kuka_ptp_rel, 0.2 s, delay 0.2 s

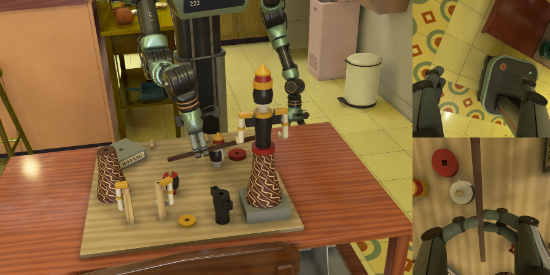R joints 31 3 74 13 -102 15, 586 -219 898, 5 17 -98, 97 -24 1, 4, tips 0 -12 129, 12 9 130, -12 9 130. L joints -40 17 72 57 -20 62, 106 339 578, 29 -13 -95, 16 -97 19, 126, tips 0 75 145, 12 -74 147, -12 -74 147. Torso joints 785. Base. Camera 1731 -550 1571, -85 26 -46, 32 95 -6

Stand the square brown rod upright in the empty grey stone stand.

R: PTP_REL {A1 -2.18, A2 3.98, A3 4.09, A4 10.65, A5 2.20, A6 4.89}
R: GRIP(0.0)
